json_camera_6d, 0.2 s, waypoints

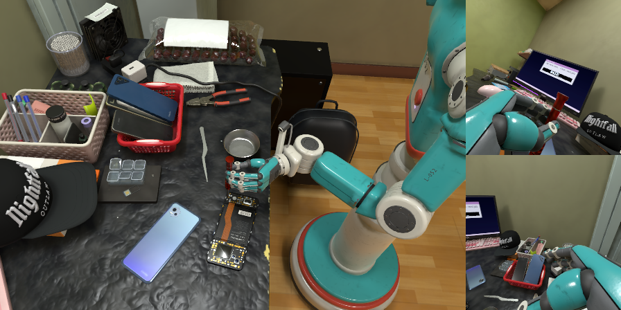R 60 -374 645, -18 98 2, -98 -18 4, 63, tips 10 -8 81, 14 69 82, 3 70 83, -8 70 80, -19 69 68. L -3 28 636, -100 -7 3, 7 -60 79, 6, tips 12 -25 81, 13 -42 84, 2 -40 83, -9 -39 81, -14 -26 40. Camera 632, 2 -60 -80
{"right": {"position": [0.060, -0.374, 0.645], "rotation": [-0.047, 0.008, -0.999, -0.983, -0.179, 0.044], "gripper": 0.063, "thumb": [0.010, -0.008, 0.081], "index": [0.014, 0.069, 0.082], "middle": [0.003, 0.070, 0.083], "ring": [-0.008, 0.070, 0.080], "little": [-0.019, 0.069, 0.068]}, "left": {"position": [-0.003, 0.028, 0.636], "rotation": [0.039, -0.794, -0.607, 0.068, -0.604, 0.794], "gripper": 0.006, "thumb": [0.012, -0.025, 0.081], "index": [0.013, -0.042, 0.084], "middle": [0.002, -0.040, 0.083], "ring": [-0.009, -0.039, 0.081], "little": [-0.014, -0.026, 0.040]}}

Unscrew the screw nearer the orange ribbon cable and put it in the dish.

{"right": {"position": [0.060, -0.374, 0.645], "rotation": [-0.046, 0.010, -0.999, -0.983, -0.180, 0.044], "gripper": 0.063, "thumb": [0.010, -0.008, 0.081], "index": [0.014, 0.069, 0.082], "middle": [0.003, 0.070, 0.083], "ring": [-0.008, 0.070, 0.080], "little": [-0.019, 0.069, 0.068]}, "left": {"position": [-0.001, 0.030, 0.636], "rotation": [0.125, -0.776, -0.618, 0.377, -0.539, 0.753], "gripper": 0.000, "thumb": [0.011, -0.039, 0.075], "index": [0.013, -0.032, 0.081], "middle": [0.003, -0.035, 0.081], "ring": [-0.008, -0.038, 0.080], "little": [-0.014, -0.026, 0.040]}}
